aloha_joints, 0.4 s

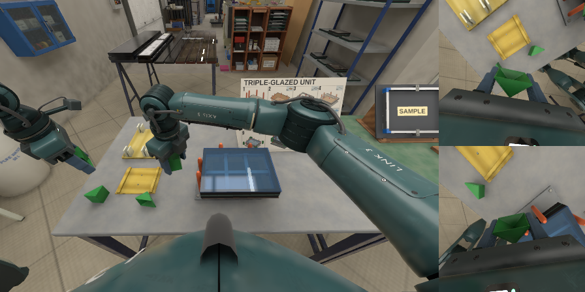R joints 84 -8 -86 74 -98 91 20, 419 135 168, 2 3 -100, 88 -48 0, 58. L joints 35 80 -25 118 -90 93 -13, 384 365 214, 13 -13 -98, -71 -70 0, 58. Torso joints 468. Base. Head 0 45. Camera 110 0 549, 71 0 -71, 0 -100 0
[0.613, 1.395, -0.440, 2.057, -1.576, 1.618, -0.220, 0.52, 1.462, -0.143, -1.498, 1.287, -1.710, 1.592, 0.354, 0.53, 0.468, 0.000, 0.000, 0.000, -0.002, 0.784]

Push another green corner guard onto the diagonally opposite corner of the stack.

[0.613, 1.395, -0.440, 2.057, -1.577, 1.619, -0.220, 0.41, 1.473, 0.124, -1.485, 1.448, -1.669, 1.598, -0.026, 0.42, 0.468, 0.000, 0.000, 0.000, -0.001, 0.783]
